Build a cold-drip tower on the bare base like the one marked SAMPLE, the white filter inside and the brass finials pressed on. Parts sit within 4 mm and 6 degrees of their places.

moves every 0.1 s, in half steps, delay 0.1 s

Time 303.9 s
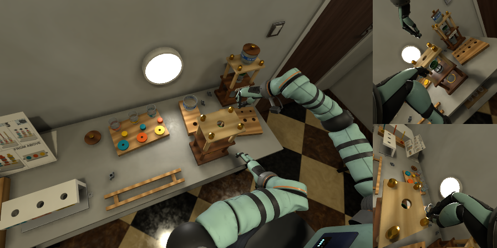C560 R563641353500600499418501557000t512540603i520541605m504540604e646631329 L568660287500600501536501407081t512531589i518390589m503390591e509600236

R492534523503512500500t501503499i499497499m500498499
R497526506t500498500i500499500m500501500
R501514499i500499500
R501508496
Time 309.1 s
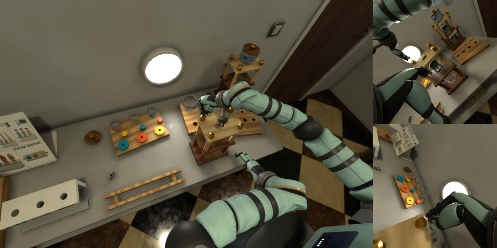C560 R529653346500600500423500563000t512537603i521540605m504542605e617632320 L567661287500600501536501407081t512531589i518390589m503390591e509600236

R501526499
R503520497t499499500
R503524497t500502499i500501500m500500501
R501532499t501508497i499497499m500497499
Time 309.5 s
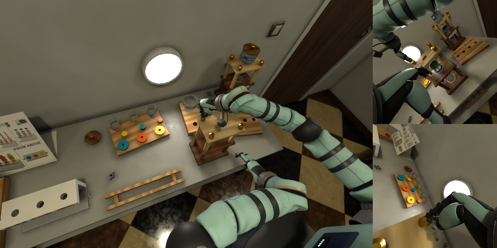C560 R529655345499600501423499563000t512537602i520540605m504541604e618634320 L568660286500600501536501407081t512531589i518390589m503390591e509600236

R499538501t501512495i498495498m500495498
R500538503
hold
Rt502510497
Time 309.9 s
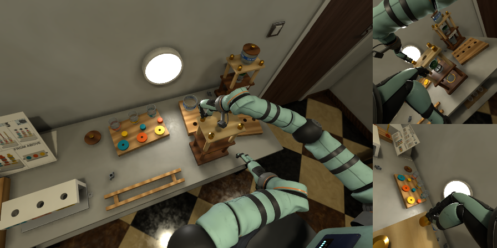C560 R529656345498600501423498563000t512540601i521540605m504540603e617635320 L568660286500600501536501407081t512531589i518390589m503390591e509600236

Rt502511497i497494497m500494498
hold
R500538503
hold
hold
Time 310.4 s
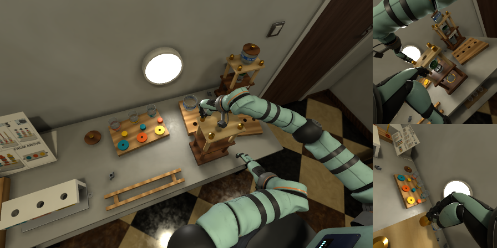C560 R529655345498600501423498563000t511541602i520541605m503541603e617635320 L568660286500600501536501407081t512531589i518390589m503390591e509600236

R499518504 L472506509t500495505i500505505m500505505
R499494504 L444516512500498500500t500490509i500511509m500511509
R497464503 L422522514500496500500t500494506i500501501m500501500
R500434500 L411524511500494500500t500494504i500504502m500502500
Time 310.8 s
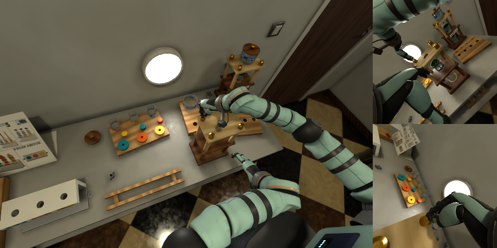C560 R529654346500600500423500563000t512541602i520540605m503541604e617632320 L560663289500600501537501407081t512526595i517396595m503396597e502605231

R504430493m501494497 L408522506500494500500t500501498i500504502m500504502
R507446490 L408524506501494501500t500501499i500504504m500504504
R506470494 L408526511501494501500t500499500i500503503m500504504
L407528516500494500500i500502502m500502502
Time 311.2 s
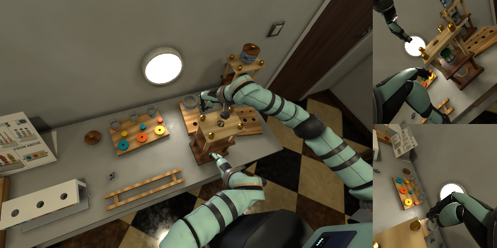C560 R529642345499600500423500563000t513541602i520540605m504541604e615626319 L536670292500600501541500409081t513524595i517399597m503398598e492613219

L405530517500494500500t500497502
L404528516501494501500i500502501
Rt500502498i499498499m500498499 L405526514501494501500t500495503i500506502m500504501
Rt500497500i500500501m500500501 L407526513501494501500t500500501i501500500m500501500
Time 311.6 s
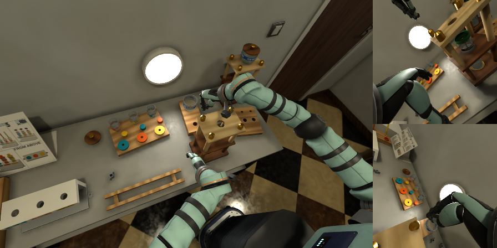C560 R529642346500600500423500563000t513541602i520540605m505541604e615626319 L514677295500600500545500411081t513521597i517402599m503400600e488620210

Rt499497500 L408526511501494501500t500500501i500499499
L408526514m500498500
Rt499498500i500499500m500501500 L407526516500494500500t500500499
L405528514500494500500i500499500m500499500
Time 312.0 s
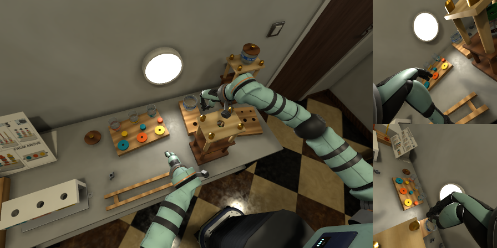C560 R529642346500600500423500563000t512539602i521541605m504541605e615626319 L493683298501600500549500413081t513520598i517401598m503400600e486625207

L407526516501494501500
L408524514501494501500
L410526513501494501500
Rt500499500m499500500 L414524514501494501500
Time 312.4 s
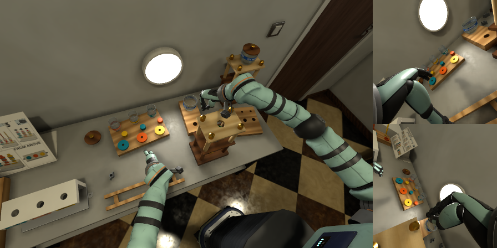C560 R529642346500600500423500563000t512538602i521541605m504542605e615626319 L471690302501600500552500415081t513520597i518401598m503400600e487631208

L429520512501496501500
L449512509501496501500
Ri501500500 L476504505
Ri501500500
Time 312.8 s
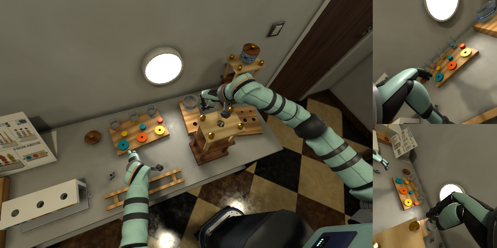C560 R529642346500600500423500563000t512538602i521541605m503541605e615626319 L459694304501600500554500416081t513520597i518401598m503400600e488635212

L506496500
Ri499500500
Ri499500500
hold
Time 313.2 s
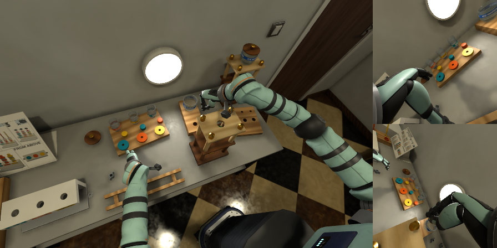C560 R529642346500600500423500563000t512538602i521541605m503541605e615626319 L459694304500600501555500416081t513520597i518401598m503400600e488635213

L504496501
L506496503
Rm501500500
hold
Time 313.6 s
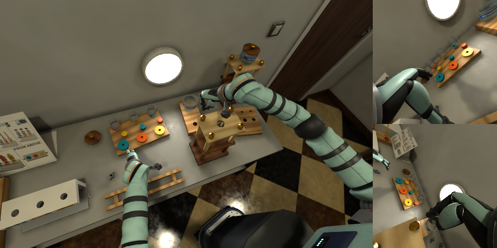C560 R529642346500600500423500563000t512538602i521541605m504541605e615626319 L459694304500600501555500416081t513520597i518401598m503400600e488635213

hold
B500500499
L503496500 B503503492
B507507480
B512511468
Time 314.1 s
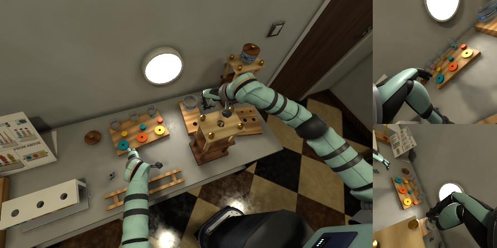C560 R533642349499600500425499567000t513538602i521541605m504541605e616626319 L461693311500600501551501414081t513520597i518401598m503400600e487635217

B516515458
B519519448
B522522439
Rt500499500 B525523432
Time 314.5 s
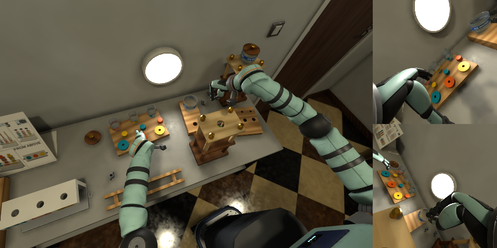C560 R542642362500600500436500577000t513538602i521541605m504541605e622626320 L466694334501600501538500408081t513520597i518401598m503400600e478635240

B527524427
B529526425
B529526425
R503498499 B528525426
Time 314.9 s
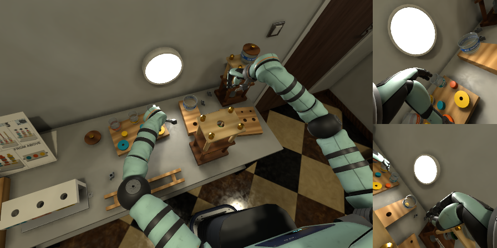C560 R566642381500600500457500590000t513538601i521541605m504541605e631626320 L485694374501600500513500401081t513520597i518401598m503400600e473635274

B526524429
B524523434
B522520441
B519517451
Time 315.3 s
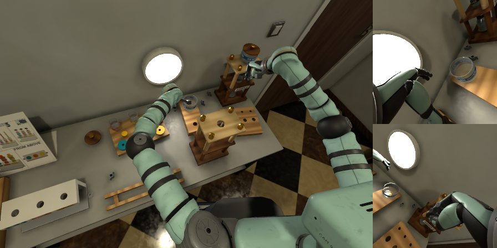C560 R586642391500600500476500597000t513538601i521541605m504541605e640626318 L506694399501600500494500400081t513520597i518401598m503400600e474635305

B514514461
B510510472
B506506484
hold
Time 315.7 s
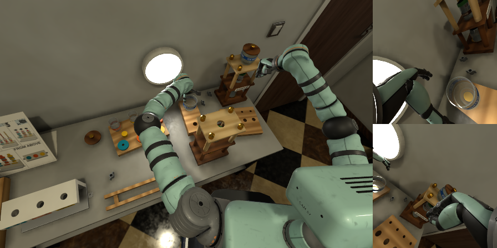C560 R594642394500600500483500599000t513538601i521541605m504541605e643626317 L515694408501600500487500401081t513520597i518401598m503400600e477635319

hold
L502494494
R502498498
hold
